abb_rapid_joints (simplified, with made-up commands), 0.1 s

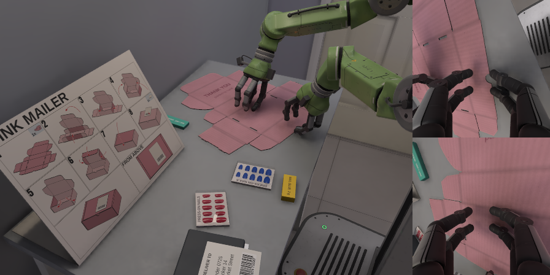R joints -18 -20 75 18 47 -74 127, 463 33 26, 8 44 -89, -12 -88 -45, 30, tips 18 -23 147, 18 23 147, -18 23 147, -18 -23 147. L joints -47 -53 46 91 10 -73 47, 292 24 23, 37 -16 -92, -84 37 -40, 29, tips 19 22 146, 18 -23 147, -18 -23 147, -18 26 146. Torso joints 788. Base. Camera 33 893 612, 45 -66 -60, -83 -56 0
T_ROB_R: MoveAbsJ [-18.1,-19.6,75.0,18.2,47.3,-74.4,127.0], v10, fine, tool0;
T_ROB_R: g_MoveTo 29.9;
T_ROB_R: Set_thumb [18.4,-22.9,146.6];
T_ROB_R: Set_index [18.4,23.0,146.8];
T_ROB_R: Set_middle [-18.4,22.7,146.5];
T_ROB_R: Set_ring [-18.4,-22.7,146.7];
T_ROB_L: MoveAbsJ [-47.0,-53.0,46.0,90.7,10.3,-73.2,46.6], v10, fine, tool0;
T_ROB_L: g_MoveTo 29.0;
T_ROB_L: Set_thumb [18.6,22.0,146.2];
T_ROB_L: Set_index [18.4,-23.0,146.7];
T_ROB_L: Set_middle [-18.4,-23.0,146.7];
T_ROB_L: Set_ring [-18.4,25.6,145.8];
Set_torso [788.0];
Set_base [0.0,0.0,0.0];

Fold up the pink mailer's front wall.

T_ROB_R: MoveAbsJ [-18.1,-19.2,73.8,17.8,47.6,-73.9,126.5], v100, fine, tool0;
T_ROB_R: g_MoveTo 36.2;
T_ROB_R: Set_thumb [18.4,-23.5,147.2];
T_ROB_R: Set_index [18.4,28.7,148.7];
T_ROB_R: Set_middle [-18.4,36.3,149.6];
T_ROB_R: Set_ring [-18.4,-23.0,146.8];
T_ROB_L: MoveAbsJ [-47.6,-53.6,44.0,91.7,6.0,-67.6,46.7], v80, fine, tool0;
T_ROB_L: g_MoveTo 31.1;
T_ROB_L: Set_thumb [18.1,24.1,147.3];
T_ROB_L: Set_index [18.4,-22.7,146.8];
T_ROB_L: Set_middle [-18.4,-22.7,146.8];
T_ROB_L: Set_ring [-18.4,22.7,146.9];
Set_torso [786.9];
Set_base [0.2,-0.1,0.0];
